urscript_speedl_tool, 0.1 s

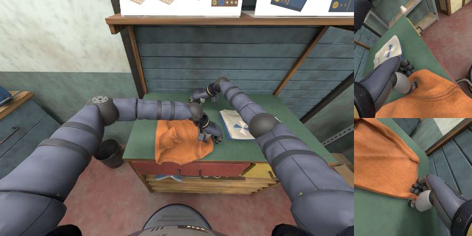R 129 519 598, -2 99 15, -95 -6 30, 19, tips 16 34 122, 21 67 124, 4 69 124, -12 69 122, -28 71 109. L 165 518 319, -3 100 0, -100 -3 -2, 20, tips 16 -35 121, 21 -69 125, 4 -70 124, -12 -69 122, -28 -71 109. Base. Head 0 47. Camera 1333, 0 73 68, 100 0 0

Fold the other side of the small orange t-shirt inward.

speedl(in_tool([0.000, 0.000, 0.000, 0.00, 0.00, 0.00]), a=5) # right
rq_move(180) # right
set_thumb([-0.008, -0.039, 0.014]) # right
set_index([0.000, 0.015, 0.007]) # right
set_middle([-0.004, 0.009, 0.006]) # right
set_ring([0.000, 0.000, 0.000]) # right
set_little([0.000, 0.000, 0.000]) # right
speedl(in_tool([0.000, 0.000, 0.000, 0.00, 0.00, 0.00]), a=5) # left
rq_move(226) # left
set_thumb([0.000, 0.000, 0.000]) # left
set_index([0.000, 0.011, -0.001]) # left
set_middle([0.000, 0.012, -0.001]) # left
set_ring([0.000, 0.016, 0.000]) # left
set_little([0.000, 0.013, 0.000]) # left
set_base([0.000, 0.000, 0.00])
set_head([0.00, 0.00])
